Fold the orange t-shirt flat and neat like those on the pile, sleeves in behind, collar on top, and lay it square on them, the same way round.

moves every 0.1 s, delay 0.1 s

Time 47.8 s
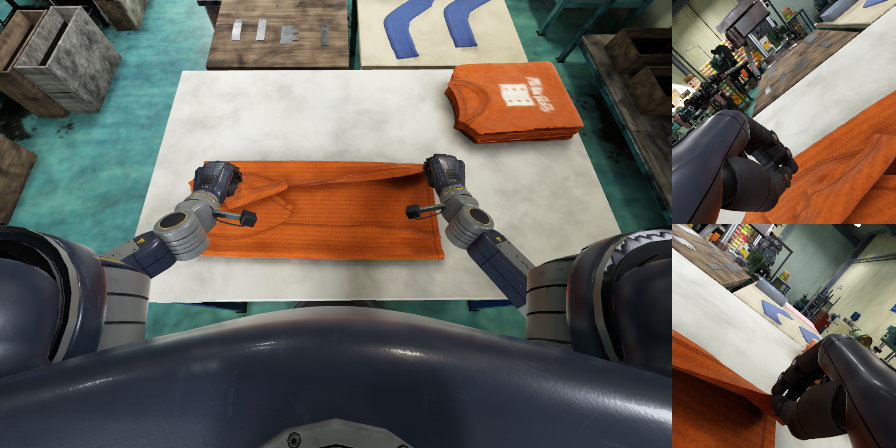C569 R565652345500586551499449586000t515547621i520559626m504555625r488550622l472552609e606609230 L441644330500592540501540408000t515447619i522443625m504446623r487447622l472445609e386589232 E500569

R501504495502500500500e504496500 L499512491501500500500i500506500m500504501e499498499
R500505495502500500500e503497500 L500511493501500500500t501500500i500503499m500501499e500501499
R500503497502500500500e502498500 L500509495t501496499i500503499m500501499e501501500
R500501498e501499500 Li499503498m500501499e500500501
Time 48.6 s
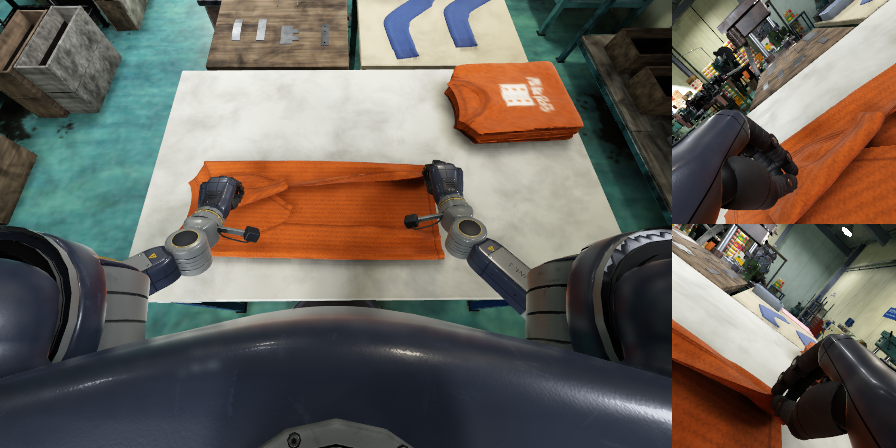C569 R565655343499583556498444583000t515547621i520559626m504555625r488550622l472552609e608607229 L441651326499591541502541409000t515456624i521446625m504448625r487450622l472448609e385588232 E500569

R500500499498500500500t503517492i500482493m501493497r500501500l500501500 L500496509497500500500
R500501500496500500500t501506498i501489496m500497499r500504500l500504500e513491514 L500493517493500500500
R501501501495500500500t500494502i501495498m500501500r500507500l501506500e516488518 L500492521491500500500t501499499i500502499m500500499r500498500l500498500
R500501501495500500500t499489503i500499499m500503500r500507500l500506500e515488517 L500493521491500500500t501504500i501500500m500498500r500496500l500496500
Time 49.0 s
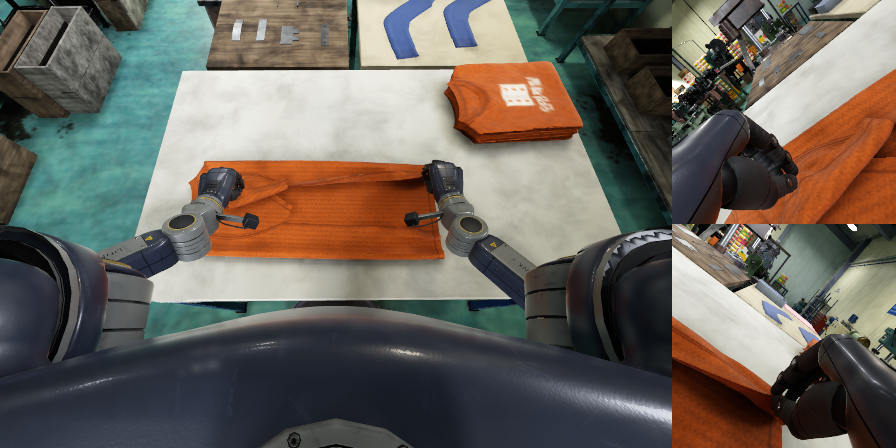C569 R565655343499585552498448585000t516546622i521559626m504556625r488552622l472554609e611605232 L441649331500594535501535406000t515456624i521446625m504448625r487450622l472448609e383586240 E500569

R500500500496500500500t499488502m500504500r500506500l500506500e511490515 L501495518492500500500t501506500i500499500m500496500r500494500l500494500
R500500499496500500500t499490501i500503500m500504500r500504500l500505500 L501496516492500500500t500507500i500498500r500495500
R500500498496500500500t500496500 L500497513491500500500
R500500499495500500500t500497500i500503500m500503500r500503500l500504500 L500498512492500500500
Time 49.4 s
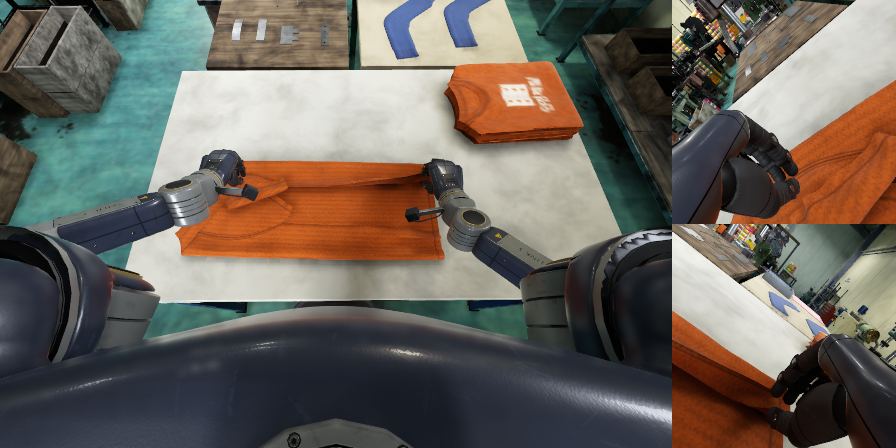C569 R565656343499589546498454589010t515533624i521559625m504560625r488559622l472561609e616601239 L441648339500598522501522402003t515462624i521444625m504444625r487444622l472442609e380577257 E500569

R500501500494500500500m500502500 L501500511493500500500
R500501500492500500500t500497500i500504500m500503500r500504500l500504500 L501503509493500500500
R499500499491500500500l500502500 L501507507494500500500
R499500498490500500500t500497500i500504500m500503500r500504500l500503500 L501512506495500500500
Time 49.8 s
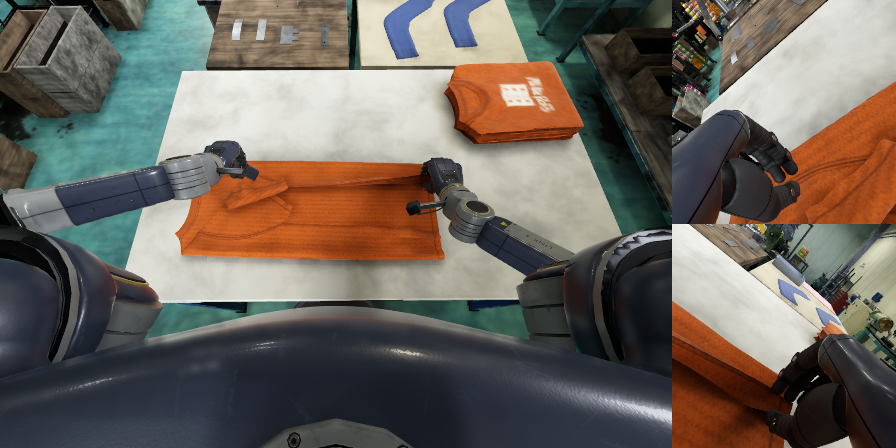C569 R565657343499593537498463593016t515531624i521562625m504562625r488563622l472565609e620596246 L441649343500599510501510401005t515463624i521444625m504444625r487443622l472441609e381569269 E500569

R499500497490500500500 L502514505495500500500
R499500497490500500500t500497500i500503500m500503500r500503500l500503500 L502514504495500500500
R500500496491500500500 L501510503496500500500
R500500496492500500500 L502505501496500500500
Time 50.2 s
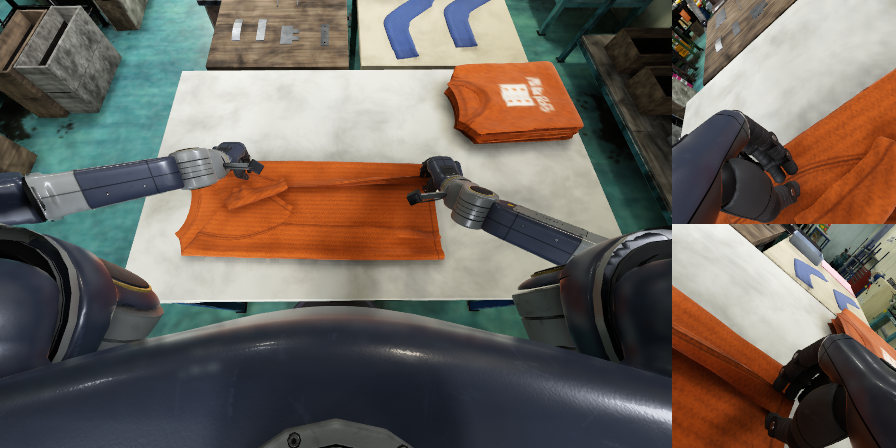C569 R564657341499598522498478598022t515528624i521566625m504565625r488567622l472568609e624588256 L442655345500600503501503400005t515463624i521444625m504444625r487443622l472441609e384569275 E500569

R499500495494500500500 L502502497497500500500
R499499494496500500500 L502501493e501497503
R499499494496500500500 L502500489499500500500e501499501
R499500493496500500500 L503499487498500500500
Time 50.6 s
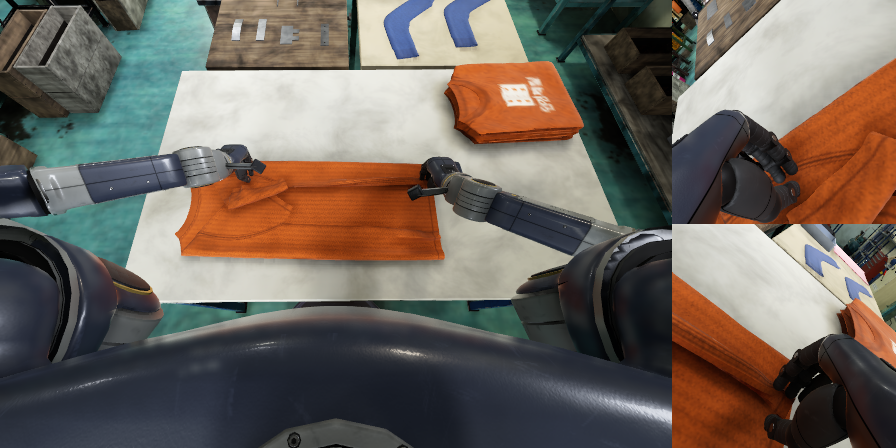C569 R564657339500599514499486599024t514527624i521567625m504566625r488567622l472569609e625583261 L442656343500600499501499400005t515463624i521444625m504444625r487443622l472441609e385568278 E500569

R499500493497500500500 L503500485
R499500492497500500500 L503500483499500501500
R499500491496500500500 L503500481499500500500
R499500491496500500500 L503500481498500500500
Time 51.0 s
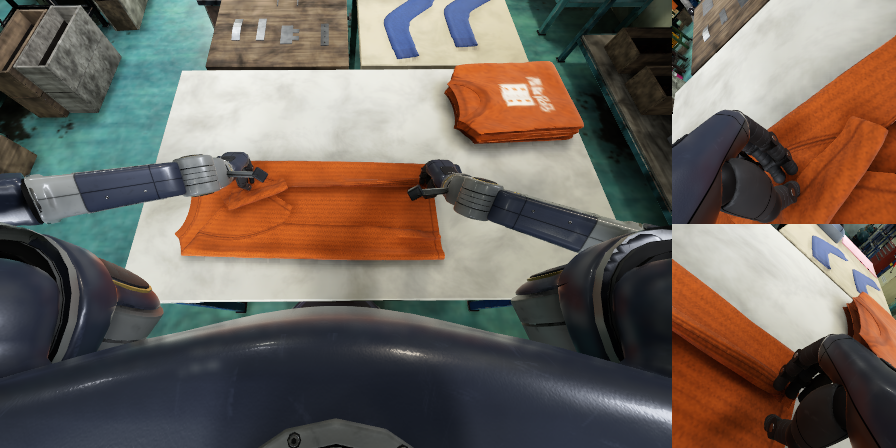C569 R564657336500600508499492600024t514527624i521567625m504566625r488567622l472569609e626580263 L444656337500600497501497400005t515463624i521444625m504444625r487443622l472441609e384568276 E500569

R499500492496500499500 L504500481498500500500e499501496
R499500492497500499500 L503500481e498500495
R499500492497500500500 L503500481499500500500
R499499492497500500500 L503499482498500500500
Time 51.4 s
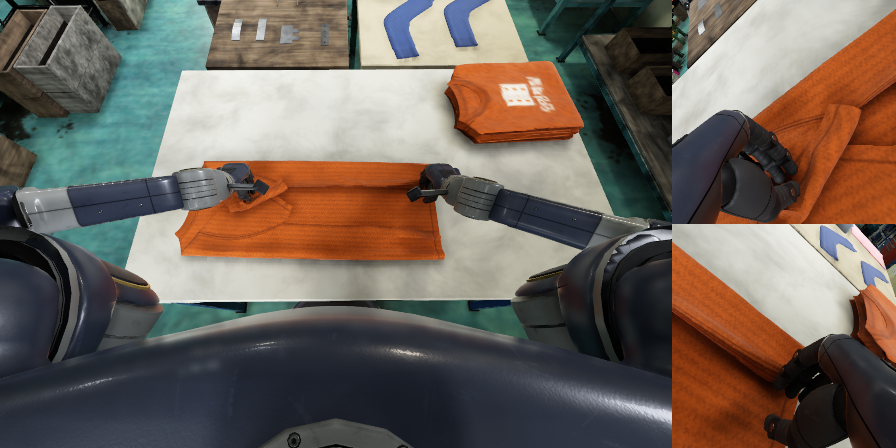C569 R563657332500600503499497600024t514527624i521567625m504566625r488567622l472569609e626578264 L445656328500600495501495400005t515463624i521444625m504444625r487443622l472441609e382569272 E500569

R499499492498500500500e501494503 L503500483498500500500
R499500492 L503500483498500500500
R499500492 L503500483498500500500
R499500491 L503500482497500500500
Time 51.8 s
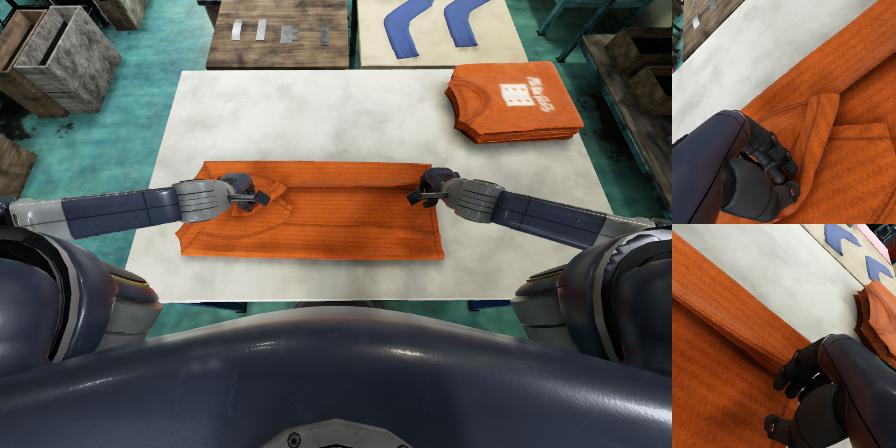C569 R563657329500600500499500600024t514527624i521567625m504566625r488567622l472569609e626576265 L447656321500600492501492400005t515463624i521444625m504444625r487443622l472441609e382570270 E500569

R500500491 L504500481497500500500
R500500492 L504500481498500500500
R499499492 L503500482498500500500e499500497
R499499491 L502500483498500500500e499498498
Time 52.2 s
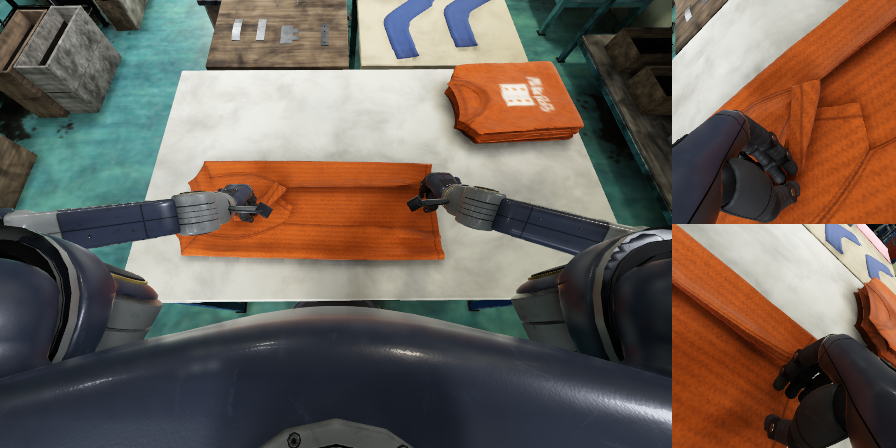C569 R563658326500600500499500600024t514527624i521567625m504566625r488567622l472569609e627577262 L448656313500599488502488401005t515463624i521443625m504444625r487443622l472441609e381571267 E500569

R500500491 L503500484498500500500
R500500492 L503500485498500500500
R499500493 L501500487497500500500
R499499493 L500500489497500500500t500502500i500498500m500498500r500498500l501498500
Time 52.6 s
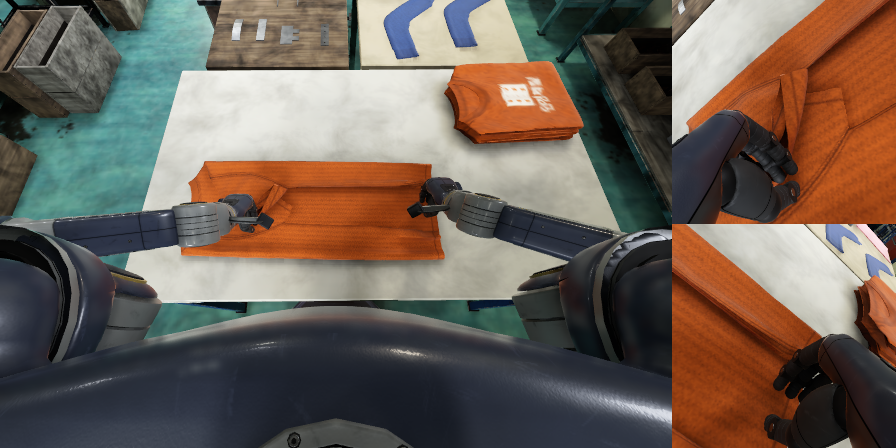C569 R563658322500600500499500600024t514527624i521567625m504566625r488567622l472569609e627578259 L450657307500599485502485401005t515463624i521443625m504444625r487443622l472441609e380571265 E500569

R500498493 L500498491
R501495494 L501494492499500500500t500503500i500496500m500496500r500496500l500496500
R501489495 L500488493499500500500
R501484495 L500483494499500500500t500504500i500496500m500496500r500496500l500496500
